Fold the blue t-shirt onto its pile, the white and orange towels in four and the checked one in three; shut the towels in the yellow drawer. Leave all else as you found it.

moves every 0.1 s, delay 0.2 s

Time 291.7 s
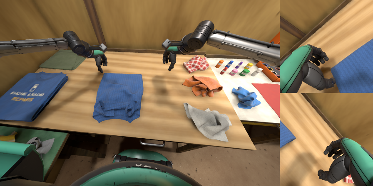C553 R534583356498600504477496597046t515517624i521577625m504577625r487578622l472580609e607536273 L443593368500600499490499400051t515486625i521420625m504421625r487420622l473419609e388524279 E506546

R470513509499503500500 L499504502499500500500t500498500i500501500m500501500
R470512509499503500500e473502518 L499504502t500494500i500504500m500502500
R470512509498503499500e471501517 L500505502499500500500t500502500i500499500m500500501
R469511509498503499500e469503516 L499505502
R469512509498503500500e468505514 L499505503499500500500
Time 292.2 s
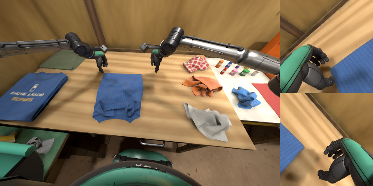C553 R518590361499600500482500598046t515516624i521577625m504577625r487578622l472580609e593539284 L442595370500600498490498400043t515481624i521424625m504423625r487422622l473420609e389525280 E506546

R469512509499503500500e468505512 L499505503499500500500
R470512509499503500500e467505511 L500504502499500500500
R472513508498503500500 L500506501
R475513508498502499500 L499507502499500500500
R481515506 L499510502
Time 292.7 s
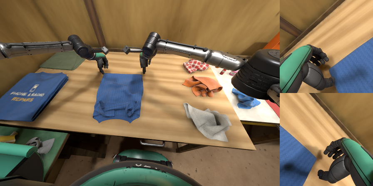C553 R502597366500600496488504599046t515516624i521577625m504577625r487578622l472580609e576541292 L442598371500600496490496401046t515483624i521423625m504423626r487422622l473420609e391525282 E506546

R489517503500501500500 L500513501
R496518501 L501516500
R499518500 L501518499
R500518499 L500517499e504504505
R500515500 L500515500e503502503
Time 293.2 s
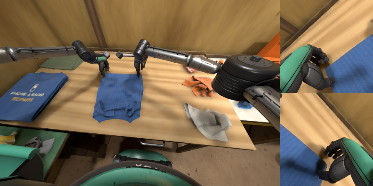C553 R494606368501600494490506599046t515516624i521577625m504577625r487578622l472580609e564545293 L442605372500600495490495401046t515483624i521423625m504423626r487422622l473420609e392528284 E506546

R500511500 L500511500e503502503
R500507500 L500508499
R500504499 L499504499
hold
L499503500t499501501
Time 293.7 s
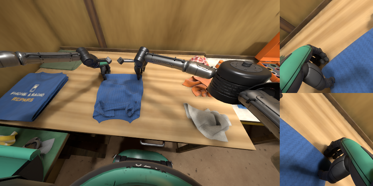C553 R494612368500600495490505599046t515516624i521577625m504577625r487578622l472580609e563549293 L442612372500600495490495401046t515483624i521423625m504423626r487422622l473420609e394529285 E506546

hold
hold
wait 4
R500501501t500500501i500499500m500499500l500498500 Lt500499500m500501500r500501500l500501500
R500503501501500500500t500503500r500495500l500495500 L499504499t500498499r500505500l500504500
R500504500t500508499i500496499m500498499r500494500l500494500 L499505499501500501500t500493499i500503500m500502499r500506500l500506500
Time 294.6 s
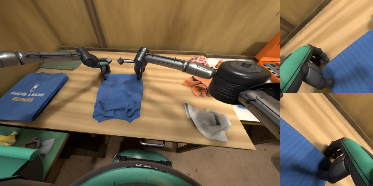C553 R494612368500600495490505599046t515516624i521577625m504577625r487578622l472580609e563549293 L442612372500600495490495401046t515484625i521423625m504423626r487422622l473420609e394529286 E506546

Rt500503500i500499500m500499500r500496500l500498500 Lt500499500i500500501m500501500r500502500l500502500
Rt500507499i500497500m500498500r500497500l500497500 Lt500494499i500502500m500502499r500503500l500503500
Rt500499500i500501500m500499500r500503500l500503500 Lt500499500m500501500r500497500l500497500
Rt500501500m500500501r500499500l500499500 Lt500494500i500504500m500501500r500503500l500503500
R500503501t501509499i500496500m500498500r500497500l500497500 Lt500501500i500502500m500501500r500499500l500499500
Rt501517497i500492499m500496499 Lt500494500i500503500r500504500l500504500
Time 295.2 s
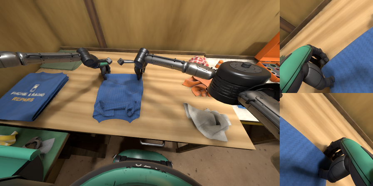C553 R494613368500600495490505599040t515519624i521574625m504575625r487572622l472574609e563549293 L442612372499600495490495401042t515482624i521425625m504425625r487427622l472425609e394530286 E506546

Rt501520496i500490499m500495499 Lt501485498i500506499m500504500r500503500l500504500
Rt502524493i499488497m500493498r500497500l500497500 Lt500496500i500502500m500503500r500501500l500501500
Rt501514496i500492498r500496500l500497500 Lt501492499i500504500r500503500l500503500
Rt500504500i500496500m500496500r500496500l500496500 Lt501487497i500507499m500504499r500504500l500504500
Rt499495503i500500501m500499501r500496500l500496500 Lr500505500
